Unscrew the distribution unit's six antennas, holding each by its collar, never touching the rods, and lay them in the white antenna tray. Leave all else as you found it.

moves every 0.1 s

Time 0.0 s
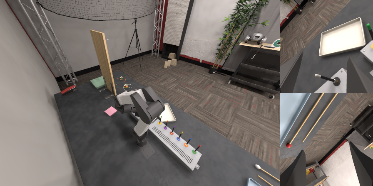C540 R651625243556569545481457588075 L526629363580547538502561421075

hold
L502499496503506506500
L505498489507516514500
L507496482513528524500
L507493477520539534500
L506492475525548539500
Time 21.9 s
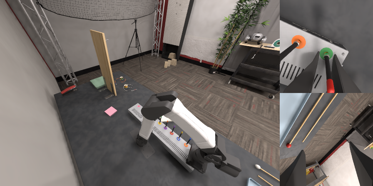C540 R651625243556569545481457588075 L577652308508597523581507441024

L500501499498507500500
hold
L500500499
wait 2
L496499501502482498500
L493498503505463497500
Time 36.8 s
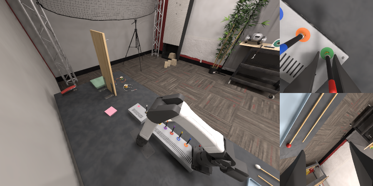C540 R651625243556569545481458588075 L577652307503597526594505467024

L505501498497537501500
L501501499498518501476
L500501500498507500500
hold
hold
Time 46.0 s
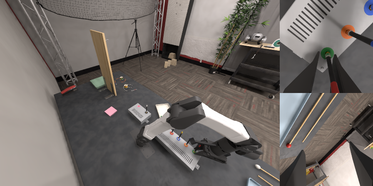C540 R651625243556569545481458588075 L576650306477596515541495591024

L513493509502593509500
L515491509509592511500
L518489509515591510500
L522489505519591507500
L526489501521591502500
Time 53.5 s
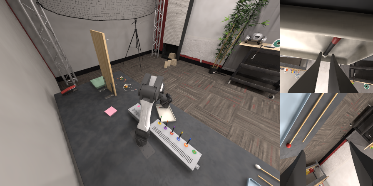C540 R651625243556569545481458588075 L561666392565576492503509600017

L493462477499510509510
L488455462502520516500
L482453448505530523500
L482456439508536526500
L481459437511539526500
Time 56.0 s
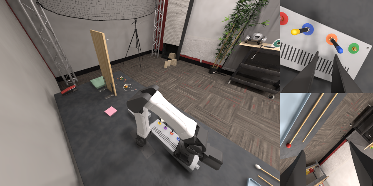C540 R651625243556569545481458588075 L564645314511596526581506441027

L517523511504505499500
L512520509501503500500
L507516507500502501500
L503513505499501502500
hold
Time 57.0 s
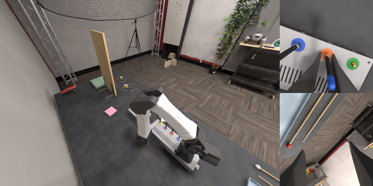C540 R651625243556569545481458588075 L569652317512595528578508438009

hold
hold
L497506501500497502500
L495500502503482499500
L492494503505463496500
L486493503506441497500
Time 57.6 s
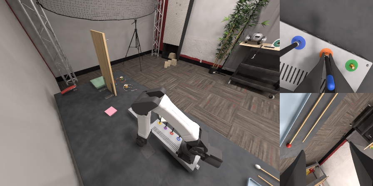C540 R651625243556569545481458588075 L569652317510595531585508448008

L481494503506423498500
L479494501506415497500
L479493497506413497500
L480494494506412497500
L482494491507412498500
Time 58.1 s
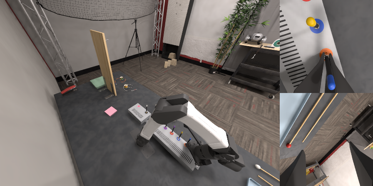C540 R651625243556569545481458588075 L568650317486593534595503532008

L484495489507412499500
L486497487507412499500
L490498486507412499500
L494500484506412498500
L498499484505412496500
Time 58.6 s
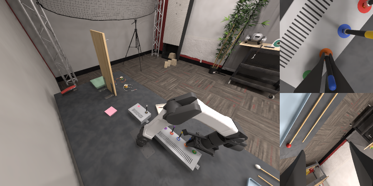C540 R651625243556569545481458588075 L568650316466593514529496596008

L502498483504412494500
L506499484504412494500
L509500484504413494500
L510501487503425494500
L509500490502440494500
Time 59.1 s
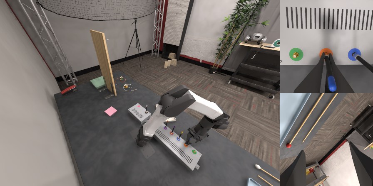C540 R651625243556569545481458588075 L567651314468594490448491585008

L506498494501462496500
L504497496500480496516
L503496497500492497500
hold
hold
L500496497499502498500
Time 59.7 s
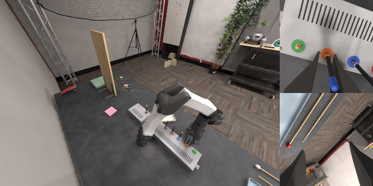C540 R651625243556569545481458588075 L567651314473595484426490567024

L495495500498518502500
L491494504498539506500
L493493508496560507500
L498495512495575507500
L500496514495583506500
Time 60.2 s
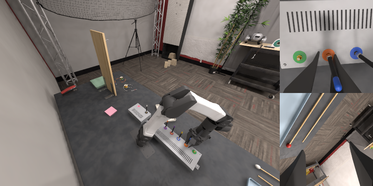C540 R651625243556569545481458588075 L568650314466594495463491592024

L502494517495585506500
L505492516496587504500
L509492515497587502500
L513494513498587503500
L515496511498587503500
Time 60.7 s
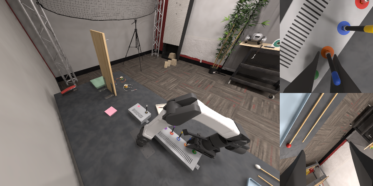C540 R651625243556569545481458588075 L568649315470594519545496589024

L516498509498587503500
L518498507498587502500
L519499504498587502500
L520500501499588502500
L519502497499589503500
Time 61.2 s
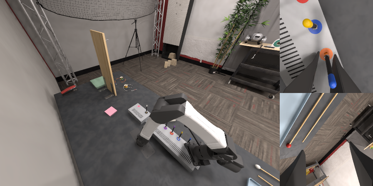C540 R651625243556569545481458588075 L568650317491594534599504516024

L518503495498588503500
L514505494497575503500
L509505496495558503500
L505503498497537502500
L501502500498518501500
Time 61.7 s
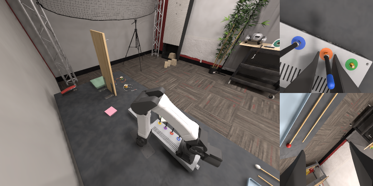C540 R651625243556569545481458588075 L569652317512595528580508441024

L499502500
L498502500499502500500
hold
hold
L499501500498500499476
hold
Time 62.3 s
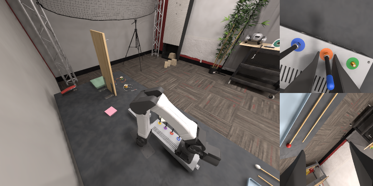C540 R651625243556569545481458588075 L569652317512595528578508438018

hold
hold
L498501500499497499500
L496497503502482497500
L493494505505463496500
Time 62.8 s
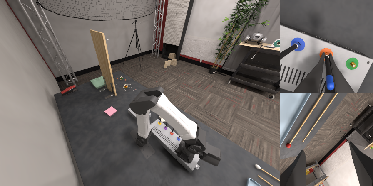C540 R651625243556569545481458588075 L569652317513595528579508439008

L487493505506440497500
L482494505507423498500
L480494502507415498500
L480494499507413497500
L481494496507412497500
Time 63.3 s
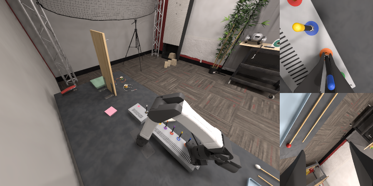C540 R651625243556569545481458588075 L569650317493593535600505505008

L482495493508412498500
L484496490508412499500
L487497488508412499500
L490499486507412499500
L494500485506412498500
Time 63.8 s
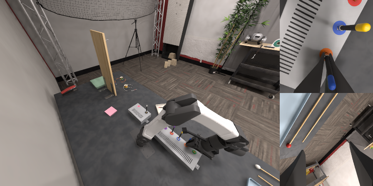C540 R651625243556569545481458588075 L568650316468593519547498588008

L498500484505412496500
L503499483504412494500
L507500483504412494500
L510501484504414494500
L510502487503425494500
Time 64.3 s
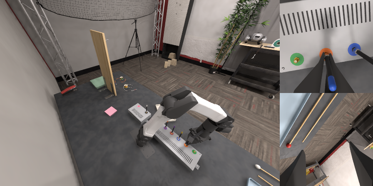C540 R651625243556569545481458588075 L567651315467594492455491589008

L508501490502440494500
L506500494501462496500
L503499496500480497516
L503498497500492497500
hold
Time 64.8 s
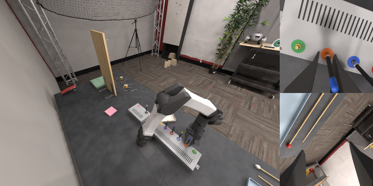C540 R651625243556569545481458588075 L567652314473595484426490566024

hold
L500497498499502498500
L494496502498518502500
L490495506498539506500
L492493510496560507500
L498494513495576507500
L501495515495583506500
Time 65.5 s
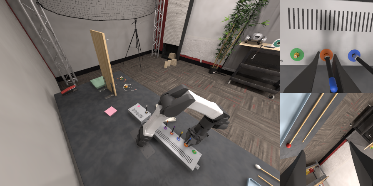C540 R651625243556569545481458588075 L567650314467594493454491589024

L503494516495586506500
L506492516496586504500
L510492514497587502500
L513495513498587503500
L515496510498587503500
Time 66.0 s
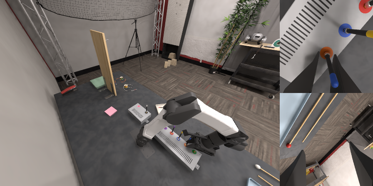C540 R651625243556569545481458588075 L568650316470594519545496589024

L516498508498587503500
L518498505498587502500
L520499503499587502500
L520500500499588502500
L519502498499589503500
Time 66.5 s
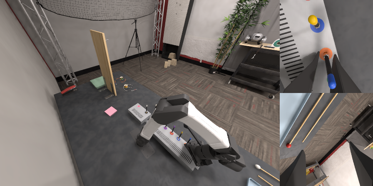C540 R651625243556569545481458588075 L569650317489594533597503525024

L517503495498587503500
L513504495496575503500
L508504495496559502500
L505503497497537502500
L501502498499518501476
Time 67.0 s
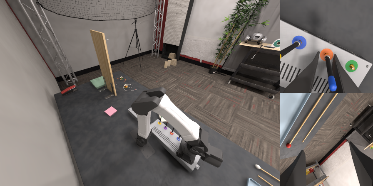C540 R651625243556569545481458588075 L569652317512595528582507443024

L500502499499507501500
hold
hold
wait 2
L496498502502483498500
L492494504505464496500
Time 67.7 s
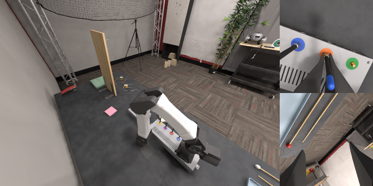C540 R651625243556569545481458588075 L569652317513595528579508439008

L486494504506441497500
L481494504507423498500
L479494502507415498500
L479494498507412497500
L480495495506412497500
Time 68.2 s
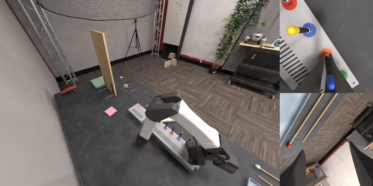C540 R651625243556569545481458588075 L569650317494593536600505504008

L481495492507412498500
L483496490507412499500
L486497487507412499500
L490499485507412499500
L494500484506412499500
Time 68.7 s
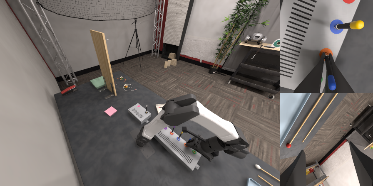C540 R651625243556569545481458588075 L568650316470593522555498583008

L498500483505412496500
L502499483504412494500
L506500483504411494500
L509501483504413494500
L509501487503424494500
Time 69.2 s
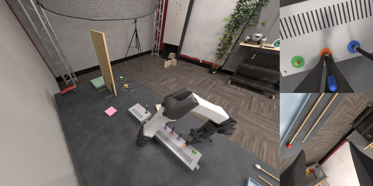C540 R651625243556569545481458588075 L567650315465594498473492596008

L508501490502440495500
L505500494501462496500
L503498497500480497516
L502497497499492497500
hold
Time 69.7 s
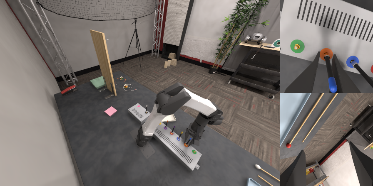C540 R651625243556569545481458588075 L567651314472595484426490566024

L501497497
L499497498499502498500
L494496501498518502500
L490495505498539506500
L492494509496560507500
L498495511495575507500
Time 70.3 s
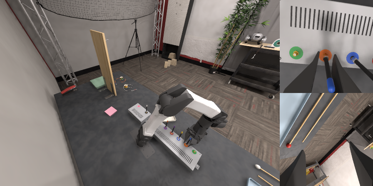C540 R651625243556569545481458588075 L567650314468594490447490584024

L502496514495583506500
L503494516495585505500
L506492516496586503500
L509492515497587502500
L513494513497587503500
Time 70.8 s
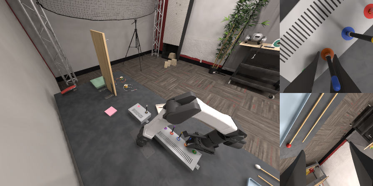C540 R651625243556569545481458588075 L568650315469594517536495593024

L515496511498587503500
L516498508498587503500
L518498506498587502500
L520499503499588502500
L521500500499588502500
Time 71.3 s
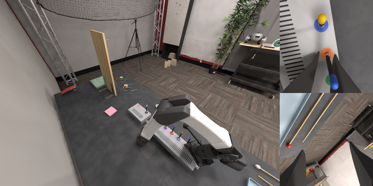C540 R651625243556569545481458588075 L568651317489593534597503525024

L520502497499589503500
L519503494498587504500
L514504494496575503500
L508504496495558503500
L503502498497537501500
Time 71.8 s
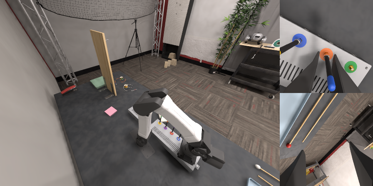C540 R651625243556569545481458588075 L569652317511595529584507446024

L500501499498518501476
L499501499
L499502500499502500500
hold
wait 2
L496498502502482498500
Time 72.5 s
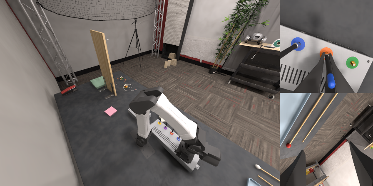C540 R651625243556569545481458588075 L569652317513595528578508438008

L493494505505463496500
L487494504506440497500
L481494504506423498500
L480494502507415498500
L479494499507413497500
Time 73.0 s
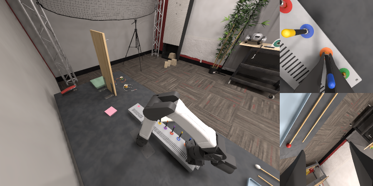C540 R651625243556569545481458588075 L569650317497593535600506495008

L481495496507412498500
L482496493507412498500
L484497490507412499500
L486498488507412499500
L490500486507412499500
